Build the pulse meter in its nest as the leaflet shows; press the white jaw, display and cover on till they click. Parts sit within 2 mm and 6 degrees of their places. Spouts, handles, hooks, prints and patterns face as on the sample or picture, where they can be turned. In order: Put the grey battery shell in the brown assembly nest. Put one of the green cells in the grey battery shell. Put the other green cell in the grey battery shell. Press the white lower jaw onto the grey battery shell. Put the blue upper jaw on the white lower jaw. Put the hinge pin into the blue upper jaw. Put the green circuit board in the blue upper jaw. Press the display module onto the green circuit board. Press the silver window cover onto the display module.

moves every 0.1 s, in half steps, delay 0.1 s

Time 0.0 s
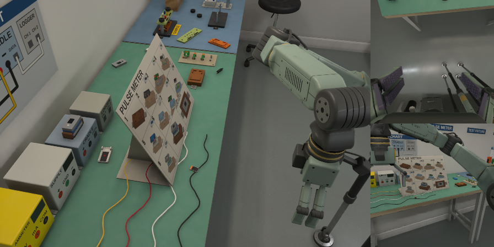C543 R564644349500600500528500596120e559606436

hold
R500494500
R500480500e500482500
R500464500e500464500
R500456500e500454500
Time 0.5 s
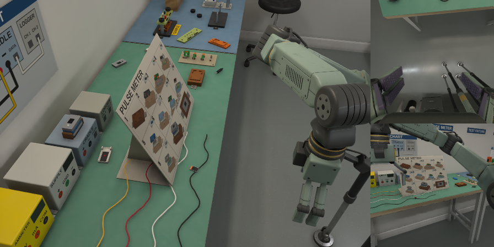C543 R564641349500600500528500596120e559604436

R500464500e498460500
R500476500e498474502
hold
hold
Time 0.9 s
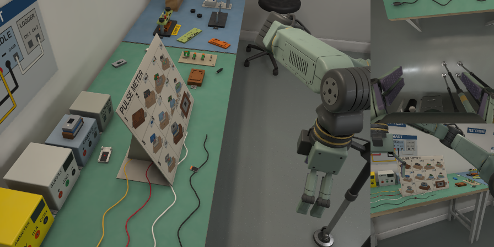C543 R564635349500600500528500596120e559596436

hold
R500498500
hold
B502499500
B508497501
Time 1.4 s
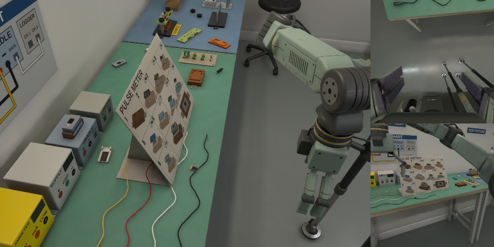C543 R564635349500600500528500596120e559596436

B518493503
B529488505
B539484506
B548481507
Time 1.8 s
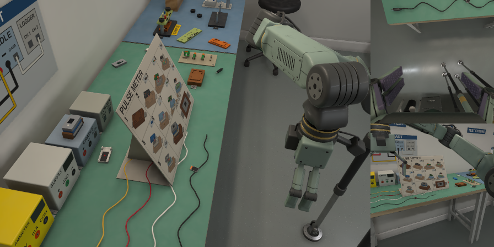C543 R557635353500600500527500596120e553596440

B554478508
B559476509
B563474510
B565474510
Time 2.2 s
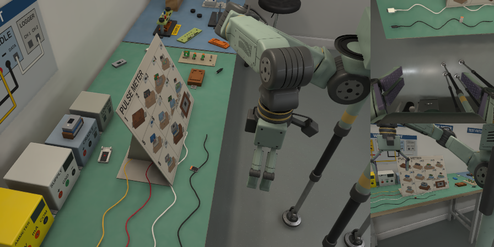C543 R539635365500600500525500597120e534596451

B565474510
B562475509
B558477509
B554478508
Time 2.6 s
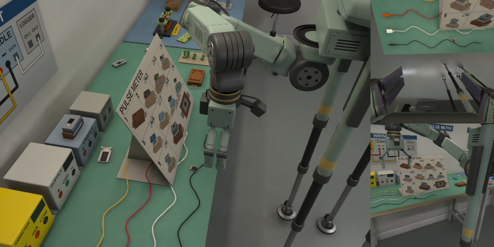C543 R518635378500600500522500598120e510596464

B546481507
B537484506
B528489504
B518493502
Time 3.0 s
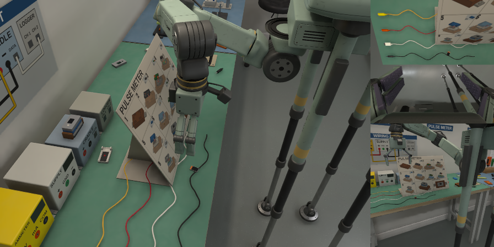C543 R503635387500600500520500598120e492596473

hold
hold
hold
hold
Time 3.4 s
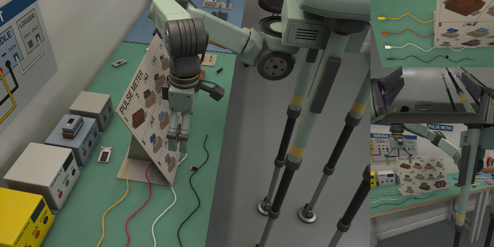C543 R500635389500600500520500598120e488596475

hold
hold
hold
R502502518500500500460
R503506542500502500460
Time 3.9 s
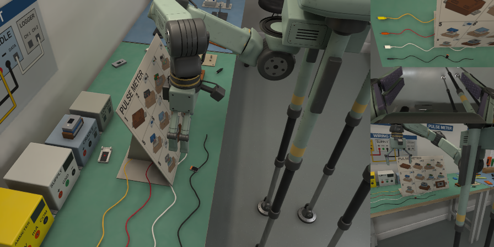C543 R500635389500600500520500598120e488596475

R505510576500508500460
R508512600500514500460
R511514620500526500460
R512514628500534500460
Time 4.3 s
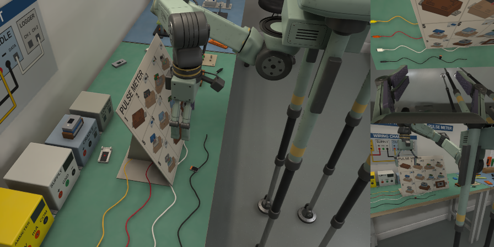C543 R501636402500600500525500597099e489598489

R511516634502540498460
R510516632502542498466
R510516632502544498500
R512516631502544500500e607502630
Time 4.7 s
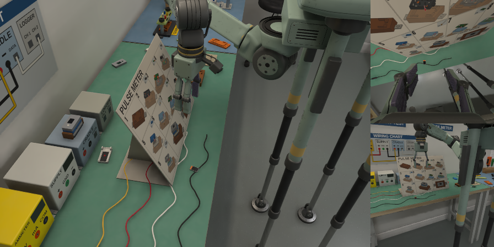C543 R504640429500600499549501587062e499602516

R512516631502542500500e624500622
R512516629502542498500e641500611
R510516632502544498500e654508600
R510514632502544500500e669496578
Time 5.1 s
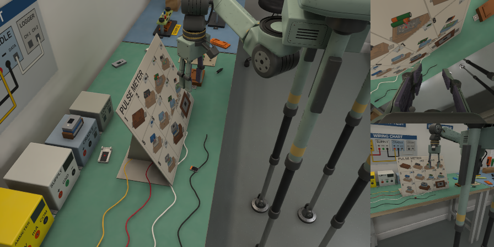C543 R506643456500600499573501568047e524604542

R512514629502542500500e665508560
R510516630502542498500e666502540
R510518632502542498500e658508525
R510514632502544500500e656494505
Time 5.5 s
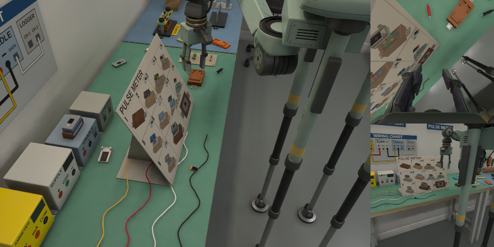C543 R508646482500600499590500543047e558606556

R510514630502542500500e634502495
R510516630502542500500e611508488
R506518632502544500500e598494480
R496520628502544500500e570484479
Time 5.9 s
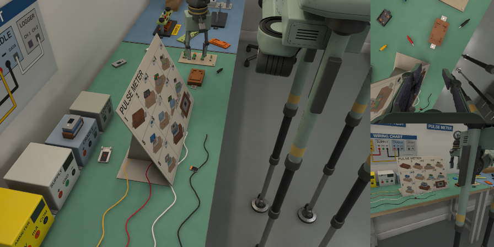C543 R511650509500600499599500514047e586607555

R464526615502544500500e515490494
R429534590502542502500
R398538557504542501500
R378538527504542500500e384506521
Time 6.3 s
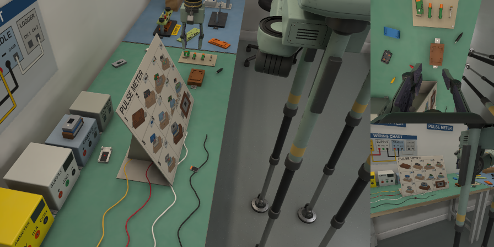C543 R505655532500600498598499483047e592606554

R370538508502542500500e371512516
R367540501502542502500e372512506
R371540500502540502500
R373544500502534502500
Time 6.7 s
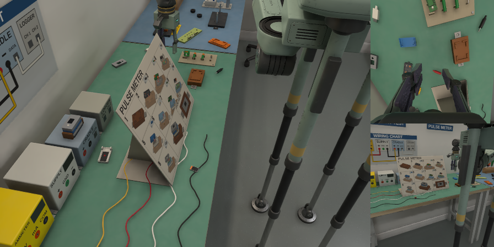C543 R480663537501600499589498454047e567608557

R387556500502524504500
R407566498502514504500
R443560497
R473546497500502502500
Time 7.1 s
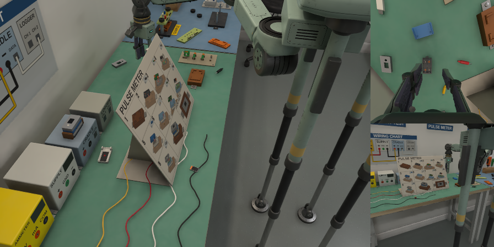C543 R458674537501600499579499438047e546612555

R492526497
hold
hold
hold
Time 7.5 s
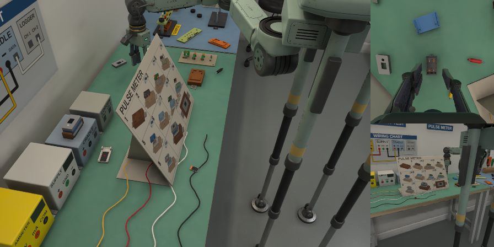C543 R455680537500600500578499438047e543616555

hold
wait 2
R498510498
R498524498
R496540499
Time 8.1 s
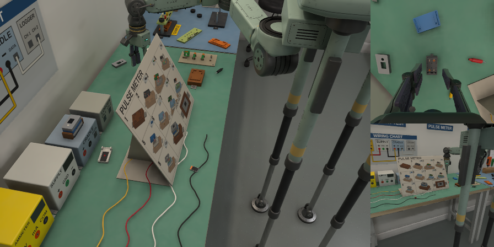C543 R454681537500600500578500438047e543616555

R496546499502500500500
R498544498
R500532498
R500522500
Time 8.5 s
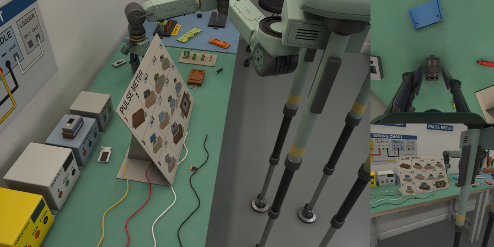C543 R454690536500600500578500438047e542620555

R500516500
hold
R500502500
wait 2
R500498500500500500490
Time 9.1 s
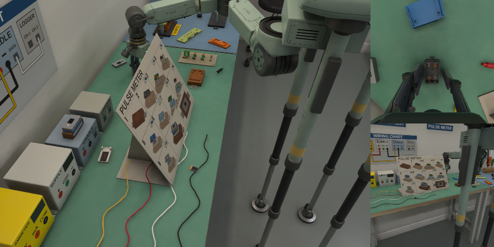C543 R454693536500600500578500438047e542621555

R500494500500500500490
R498494500500500500482
R500494500
R500486500
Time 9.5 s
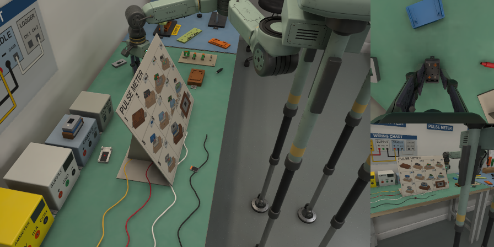C543 R454692536500600500578500438034e542621555

R502472500
R510446499500496500500
R524428497500492500500
R554426495500484500490
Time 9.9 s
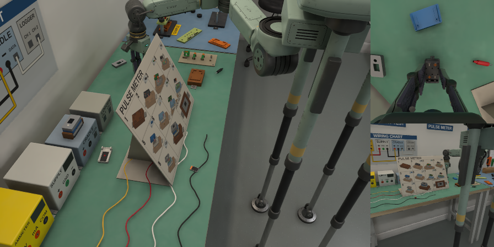C543 R455684536500600500579500439033e543618555

R582442496500478500500
R606464495500472500500
R614486492500472498500
R616498492500472498500
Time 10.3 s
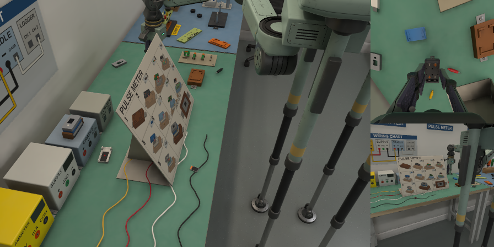C543 R473673535499600501588502453033e558611557

R620500491500472498500
R620502491498472498500
R618508491498474496500
R602522493500478498500
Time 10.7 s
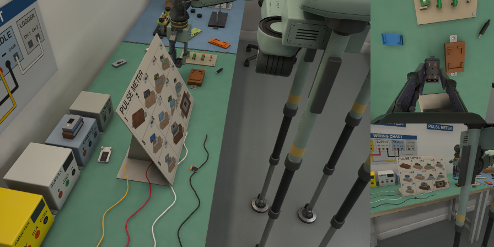C543 R494673533499600501595502469033e582611557

R584534494500484498500
R548536496
R520532498
R504520500
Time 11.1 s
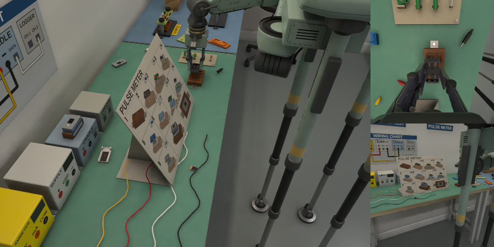C543 R511680532499600501598501480033e599616554

hold
hold
hold
R500500500500498500500
hold
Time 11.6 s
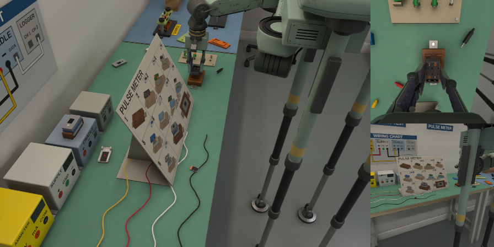C543 R512681532500600501598500480033e599617554

R500500500500500500500
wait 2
R502514500
R506524499
R506528499
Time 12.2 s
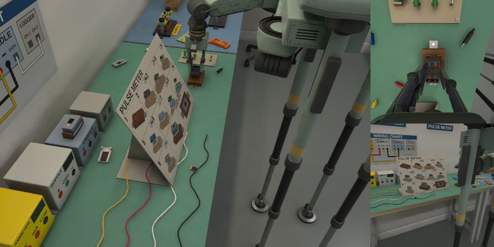C543 R512682532500600501598500480033e599617554

R502520500
R500512500
hold
hold
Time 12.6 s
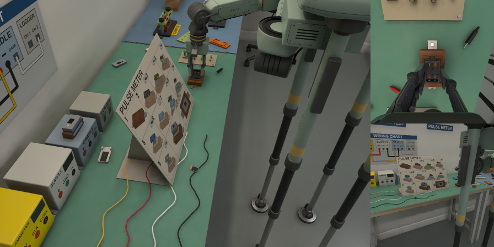C543 R512686532500600501598500480032e600619555

R500502500500500500518
hold
hold
hold
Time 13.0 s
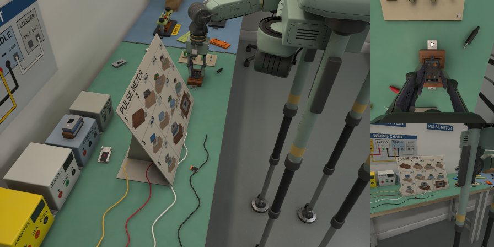C543 R512686532499600500598501480036e600619555

hold
hold
R500492500
R500478500
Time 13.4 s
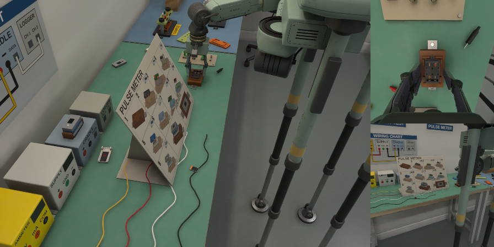C543 R512687532499600501598501480051e600619555

R501460510500512500500
R505444528500534500500
R510444551500560500500
R513458569500582500500
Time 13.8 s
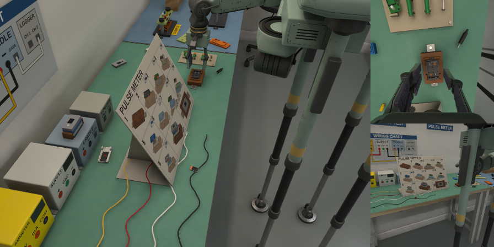C543 R513679534499600501596501471051e601615553

R514480579500596500500
R513492585500602500500
R515500585500600500500
R515502585500600500500e507492495
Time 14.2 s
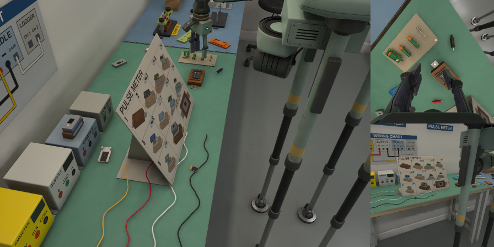C543 R515674550500600501558500419051e606610550

R515512585500596500500
R514524577500584500500
R509534559502560500500
R504534532502530500500
